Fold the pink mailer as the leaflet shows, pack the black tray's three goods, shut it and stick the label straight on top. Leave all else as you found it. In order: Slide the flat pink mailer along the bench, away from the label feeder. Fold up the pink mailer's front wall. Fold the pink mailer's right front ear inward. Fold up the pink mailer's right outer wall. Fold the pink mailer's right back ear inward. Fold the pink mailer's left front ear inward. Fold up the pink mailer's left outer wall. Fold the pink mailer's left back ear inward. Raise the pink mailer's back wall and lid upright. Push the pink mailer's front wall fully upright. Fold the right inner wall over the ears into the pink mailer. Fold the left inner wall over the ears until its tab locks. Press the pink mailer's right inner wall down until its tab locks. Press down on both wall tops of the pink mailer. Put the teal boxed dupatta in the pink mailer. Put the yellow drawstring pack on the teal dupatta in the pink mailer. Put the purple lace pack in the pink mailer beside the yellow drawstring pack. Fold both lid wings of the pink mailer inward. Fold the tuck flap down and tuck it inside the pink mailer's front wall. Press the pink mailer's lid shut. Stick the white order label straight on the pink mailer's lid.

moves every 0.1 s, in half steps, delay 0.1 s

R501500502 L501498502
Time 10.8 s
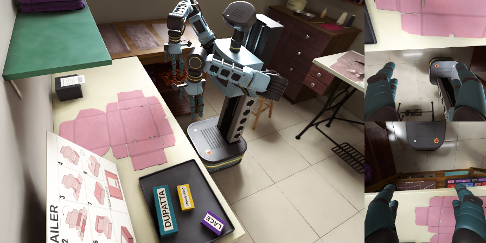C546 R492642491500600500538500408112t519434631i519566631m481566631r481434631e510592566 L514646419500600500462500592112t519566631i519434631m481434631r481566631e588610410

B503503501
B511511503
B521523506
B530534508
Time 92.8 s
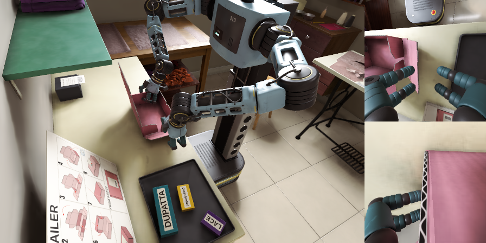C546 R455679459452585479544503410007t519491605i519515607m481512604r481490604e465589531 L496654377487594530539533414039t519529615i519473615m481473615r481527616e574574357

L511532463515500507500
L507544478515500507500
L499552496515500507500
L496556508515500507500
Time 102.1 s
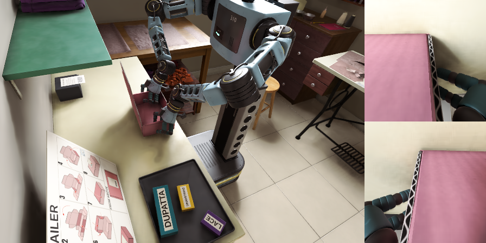C546 R457678459450584481541504409031t519476609i519524609m481523609r481477609e465590530 L479680408455586478539497408031t519524609i519476609m481476609r481524609e543588372

R500524500
R497528499e503510486
R497530499e504514488
R494528502
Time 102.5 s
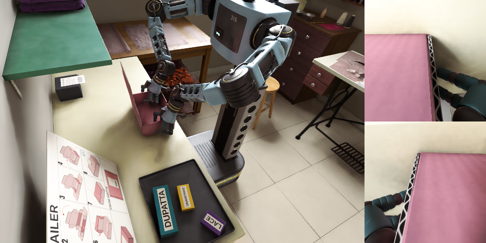C546 R457679458451585482541504409031t519476609i519524609m481524609r481477609e465590529 L479680408455586478539497408031t519524609i519476609m481476609r481524609e542588372

R493522507
hold
Ri500502503
hold
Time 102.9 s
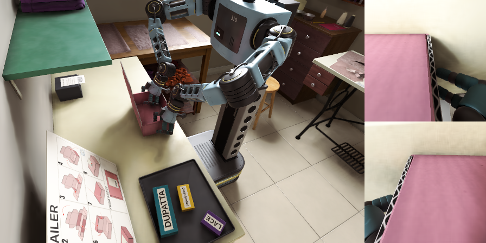C546 R457680458450585483539505408030t519476609i519523607m481524609r481477609e466591528 L479680408455587477540497408031t519524609i519476609m481476609r481524609e542588372

R493518507i500503504
R496508505496498505500
R499498503496500505500i500503505
R499486503i500504505
R499480503
R494482509i500502502
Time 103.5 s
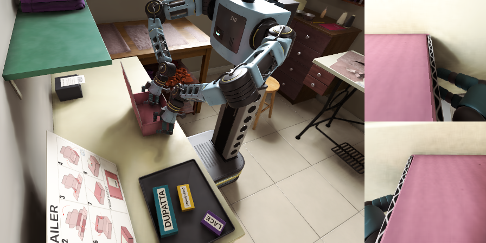C546 R458680458450585483539505408031t519476609i519524610m481524609r481477609e466591528 L479680408455587478540497408031t519524609i519476609m481476609r481524609e542588372

R493490515i500499498
R492500513
R497506507
Ri500499499
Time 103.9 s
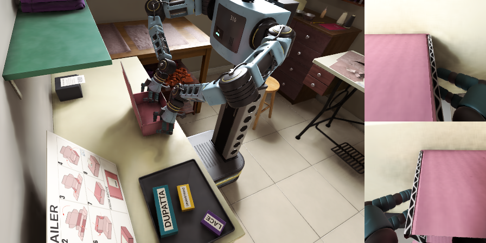C546 R457677460449584482539504408032t519476609i519525610m481524609r481477609e465589531 L479680408455586478539497408031t519524609i519476609m481476609r481524609e542588372

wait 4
R497502499
hold
hold
R499502498
hold
hold
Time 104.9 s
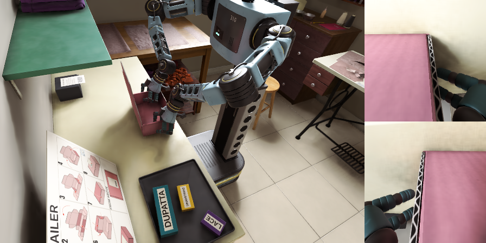C546 R456678460449584482539504408032t519476609i519524609m481524609r481477609e465590531 L479680408455586478539497408031t519524609i519476609m481476609r481524609e542588372

R499506498
R497508499
R497512499
R498516501
R496522501
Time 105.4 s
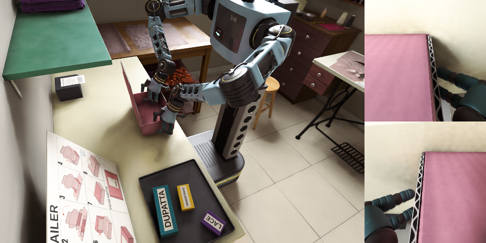C546 R456678460449584482539504408032t519476609i519524609m481524609r481477609e465590531 L479680408455586478539497408031t519524609i519476609m481476609r481524609e542588372

R496526501501500502500
R494530502
R494532502
R491532501
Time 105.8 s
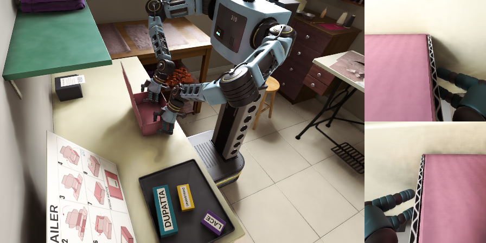C546 R457679460451586482540504408032t519476609i519524609m481524609r481477609e465590531 L479680408455586477540497408031t519524609i519476609m481476609r481524609e542588372

hold
hold
hold
hold
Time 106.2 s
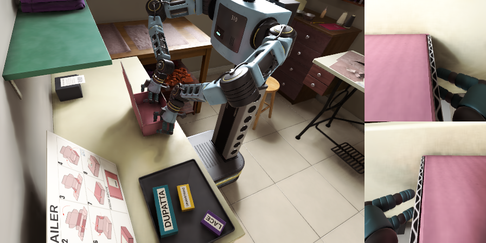C546 R457679460453587483540503408032t519476609i519524609m481524609r481477609e465590531 L479680408455586477540497408031t519524609i519476609m481476609r481524609e542588372

hold
R488528503503502515500t500505500i500495500m500495500r500505500
R487528506510502518500
R488528508514502520500t500505500i500495500e505516465
R488528508514500520500t500505500i500495500m500495500r500505500
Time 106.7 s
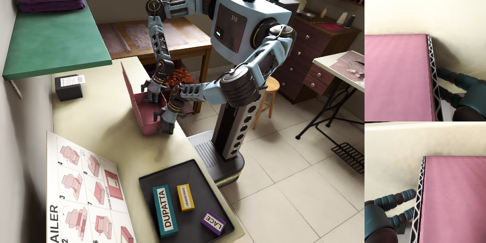C546 R457679461453587485540506408025t519480609i519521609m481521609r481479609e465590530 L479680408455586477540497408031t519524609i519476609m481476609r481524609e542588372

Ri500495500m500495500r500504500
Rt500502499i500497498m500497499r500503499
Rt500504496i500491494m500493495r500507495
R488530503500502514500t500507494i500486489m500489491r500512491
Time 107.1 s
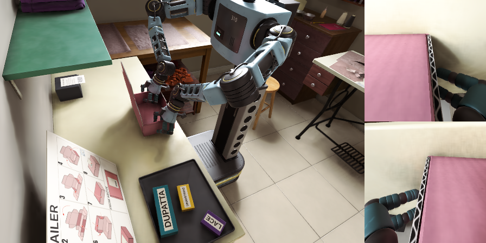C546 R457679462450586490540512409018t519484609i519518610m481516609r481484609e465589527 L479680408455586477540497408031t519524609i519476609m481476609r481524609e542588372

Ri500487491m500490493r500510493
Rt500505498i500487492m500491495r500507497
Rt500496504i500499501m500503504r500493506
Rr500492506
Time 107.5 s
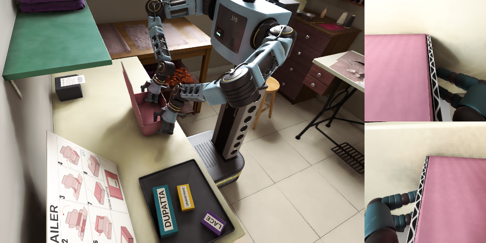C546 R457679461451586490541512409009t519490605i519515608m481512606r481490604e465589527 L479680408455586477540497408031t519524609i519476609m481476609r481524609e542588372

Rm500504504r500492506
Rt500493501i500504500m500508503r500491502
R487528506493508512500t500493500i500506500m500510502r500494500
R488528508488514511500t500494500m500506500r500496499
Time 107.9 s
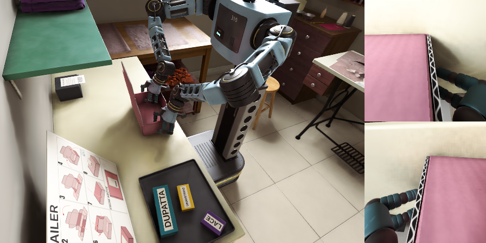C546 R457679462450586490540513409017t519484609i519517610m481517610r481482610e465589527 L479680408455586477540496408031t519524609i519476609m481476609r481524609e542588372

R490528507484520509500i500504499m500502498
R490528507484520509500i500501499
hold
R489532505493508512500i500499500
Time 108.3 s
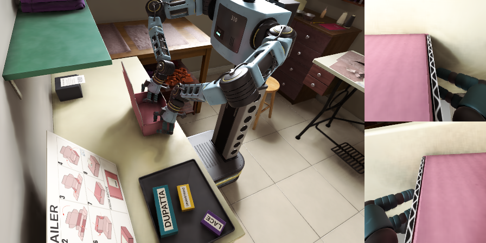C546 R456679462451587489532506405028t519479609i519523609m481522610r481478609e465590529 L479680408455586477540496408031t519524609i519476609m481476609r481524609e542588372

hold
R489536502
R488538503
hold
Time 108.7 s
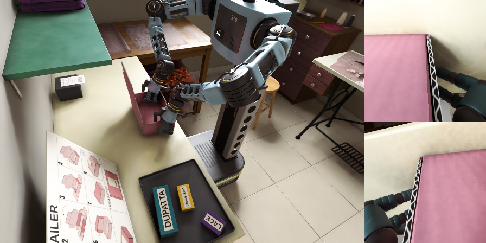C546 R456679462452587489529504404027t519479609i519522609m481522609r481478609e465591530 L479680408455586477540496408031t519524609i519476609m481476609r481524609e542588373

R488538503
hold
R488532503
R488526503
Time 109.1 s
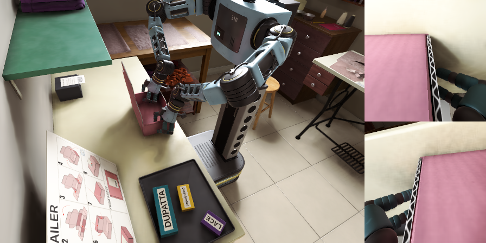C546 R457680462453587488529503404027t519479609i519522609m481522609r481478609e465591530 L479680408455586477540496408031t519524609i519476609m481476609r481524609e542588373

hold
hold
R489526502
Rm500499500
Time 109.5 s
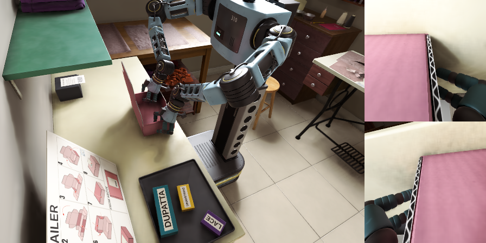C546 R456679462452587489529504404027t519479609i519522609m481522609r481478609e465591530 L479680408455586477540496408031t519524609i519476609m481476609r481524609e542588372

hold
R491526501499500513500t500505500i500495500m500495500r500505500
R492518498498494511500m500499500 L497520492
R494508495498486511500t500505500i500495500m500501500r500505500 L498514494
R496500491499482513500t500505500i500495500m500501500r500505500 L499508496
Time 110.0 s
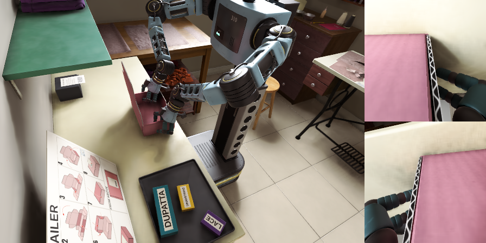C546 R456679462452587487531503405019t519483609i519518609m481521609r481482609e465591530 L479680408455586477540496408031t519524609i519476609m481476609r481524609e542588372

R497492488498480511500t500505500i500501500r500505500 L501504497
R499492491t500505500i500501500r500505500
R499494496497492507500t500504500r500505500
R502498499t500502498i500493497m500494497r500504497
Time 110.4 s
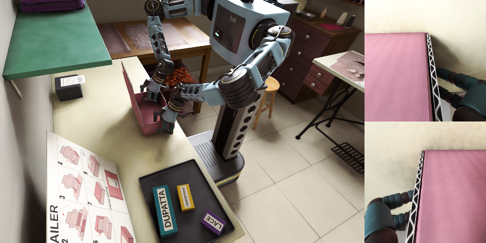C546 R456678460450585482540504408013t519488609i519518609m481521609r481487609e465589531 L479679408454585476540496408031t519524609i519476609m481476609r481524609e542588372

Rt500506495i500486493m500487493r500509493
Rt500509492i500482487m500482488r500514487
R502498499t500509493i500485489r500514488
R502496499m500492495r500512490
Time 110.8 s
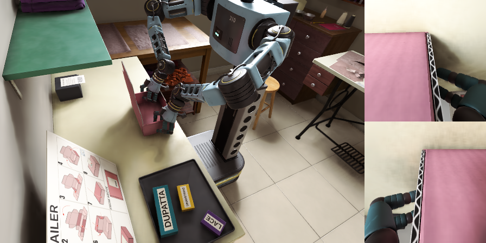C546 R456678460449584481540504409003t519492607i519511607m481511604r481491607e465589531 L479679408453585476540496408031t519524609i519476609m481476609r481524609e543588372

Rt500507495i500488491
R503496501
Rt500506495r500511491
hold
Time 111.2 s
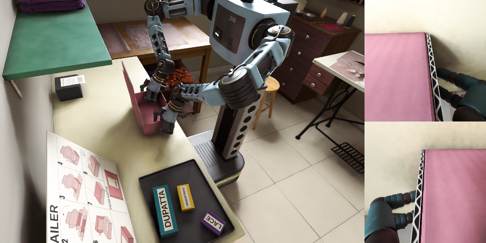C546 R456677460449584481540504409003t519492607i519511607m481511604r481491607e465589532 L479679408453585476540496408031t519524609i519476609m481476609r481524609e543588372

R502498499
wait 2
R502506499
R502514499 L501510497
R501516502
R501516502e502506492 L502512496
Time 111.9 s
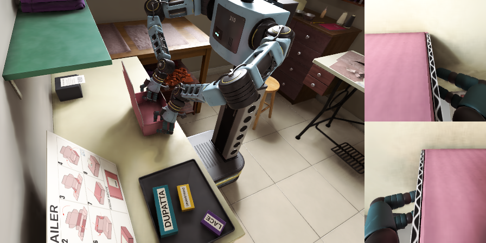C546 R456678460449584481540504409003t519492607i519511607m481511604r481491607e465589531 L479679408453585476540496408031t519524609i519476609m481476609r481524609e543588372

R501516502e502506492
R501520502t500506497r500511492e502508489 L502514496
R501522502
R501526502t500507495i500487490r500511490
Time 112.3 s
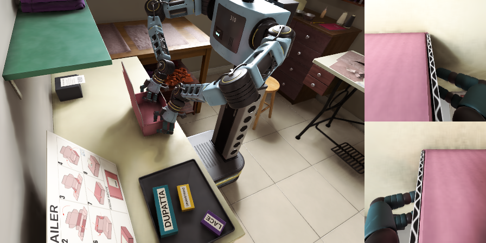C546 R456679460450584481540504409003t519492606i519511607m481511604r481491607e465589531 L479679408453585476540496408031t519524609i519476609m481476609r481524609e542588372

hold
L499514496
hold
R499524503
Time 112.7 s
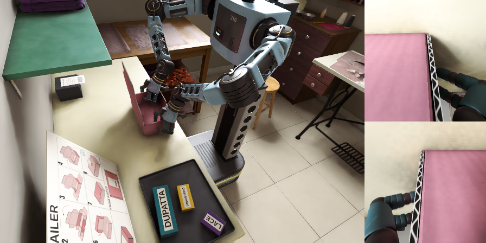C546 R456679460450585481540503409003t519492606i519511607m481511604r481491606e465589531 L479679408454585476540496408031t519524609i519476609m481476609r481524609e542588372

L499514496
Rt500505497i500490493m500495497r500509494
Rt500502499i500496498m500498499r500503498
Rt500499500i500501500m500501500r500499500
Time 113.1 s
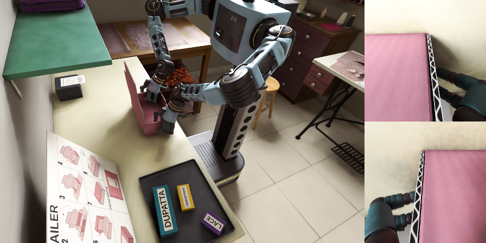C546 R456679460450585481540503409003t518492606i519511607m481511604r481491606e465589531 L479679408454585476540496408031t519524609i519476609m481476609r481524609e542588372

Rt500497500i500503500m500503500r500497500
Rt500495500i500505500m500505500r500495500
Rt500486501i500512501m500512504r500487501
Rt500485502i500511502m500511505r500486502
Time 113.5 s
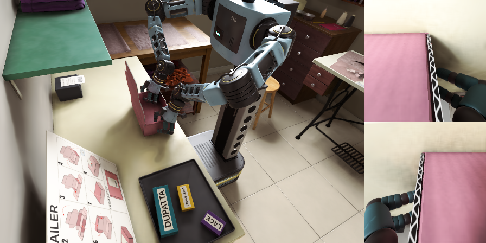C546 R456680460452586482541504409011t518487606i519515607m481515604r481487606e465589530 L479679408454586476540496408031t519524609i519476609m481476609r481524609e542588372

Rt500491502i500508501m500507504r500490502
Ri500503501r500496502
Rt500500501m500501501
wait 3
R495520503
R495522503
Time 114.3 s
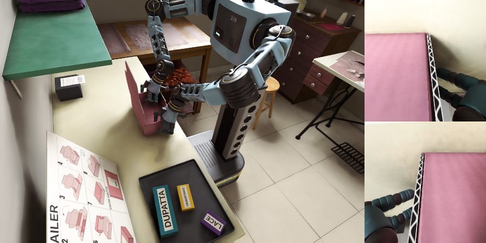C546 R456680460452586482541504409032t518476609i519524609m481524609r481476609e465589530 L479679408454585476540496408031t519524609i519476609m481476609r481524609e542588372

R495524503
R493526505
hold
R493526505
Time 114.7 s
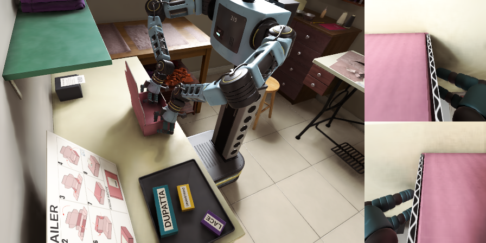C546 R456680460452586482541503409032t518476609i519524609m481524609r481476609e465589530 L480679408454585476540496408031t519524609i519476609m481476609r481524609e542588372

hold
hold
R495508503 L499504498
R497492502 L500492500
R498482501498500501500 L500484500502498496500
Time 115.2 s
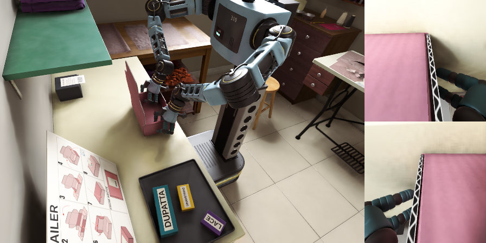C546 R456680460453587482541504409032t518476609i519524609m481524609r481476609e465589530 L480679408454585476540496408031t519524609i519476609m481476609r481524609e542588372

R501476502502500489500 L501476502509498489500
R504470502504500478500 L504470502515498480500
R508472502505502475500 L505470504517500479500
R504480499504502481500 L505480504513500484500
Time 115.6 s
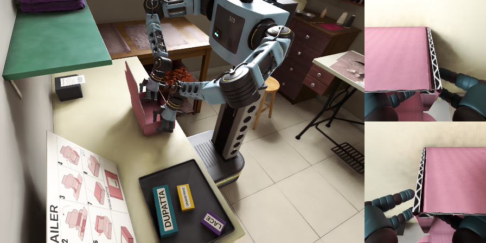C546 R456677460458589483541502409032t518476609i519524609m481524609r481476609e464587532 L479676409459589480541498409031t519524609i519476609m481476609r481524609e543586371

hold
hold
R503500501
hold
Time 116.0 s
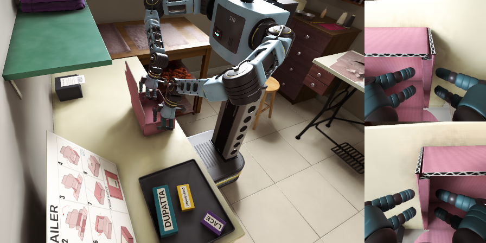C546 R457674460466593485540500409032t518476609i519524609m481524609r481476609e464584533 L480674409466593485541500409031t519524609i519476609m481476609r481524609e544583370

hold
hold
R502500503
L503502501
hold
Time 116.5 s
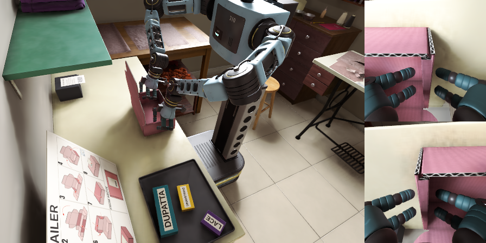C546 R457674460466593485540500409032t518476609i519524609m481524609r481476609e464584533 L480674409466593485541500409031t519524609i519476609m481476609r481524609e544583370

R504498502
hold
hold
hold
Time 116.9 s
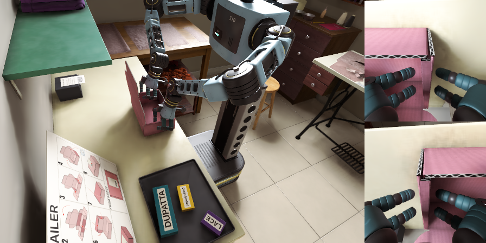C546 R457674460466593485540500409032t518476609i519524609m481524609r481476609e464584534 L480674409466593485541500409031t519524609i519476609m481476609r481524609e544583370

Lt500502503i500498503m500498503r500501503
Lt500511513i500489513m500489513r500510513
Lt500524520i500474521m500474521r500526521
Lt500536518i500466519m500466519r500534519
Lt500530510i500469511m500469511r500531511
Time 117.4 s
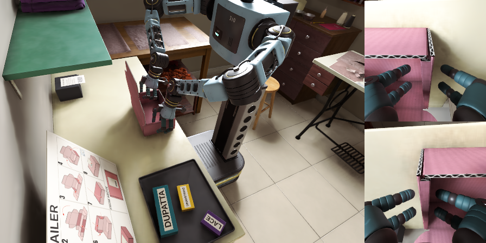C546 R457674460466593485540500409032t518476609i519524609m481524609r481476609e464584534 L480674409466593485541500409063t519541626i519461625m481461625r481539625e544583370

Li500482504m500482504r500518504
Lt500507500i500489500m500490500r500511500
hold
hold
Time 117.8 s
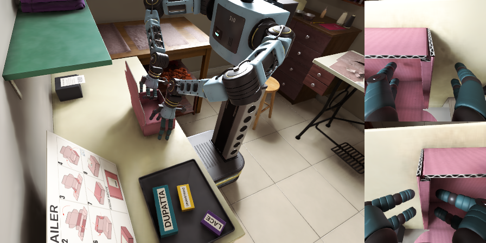C546 R457674460466593485540500409032t518476609i519524609m481524609r481476609e464584534 L480674409466593485541500409112t519565631i519436631m481436632r481564631e544583370

Rt500498503i500502503m500502503r500498503 Lr500501500
Rt500489513i500511513m500511513r500489513
Rt500476520i500526521m500526521r500474521
Rt500464518i500534519m500534519r500466519
Rt500470510i500531511m500531511r500469511
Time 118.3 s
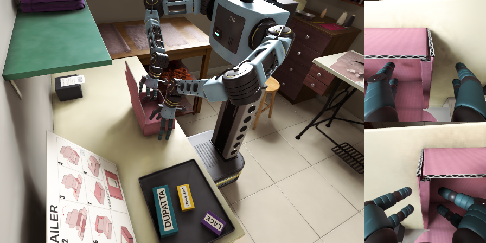C546 R457674460466593485540500409052t519465621i519534620m481533620r481466620e464584534 L480674409466593485541500409112t519566631i519434631m481435631r481566631e544583370

Ri500518504m500518504r500482504
Rt500493500i500510500m500511500r500490500
Rm500505500
hold
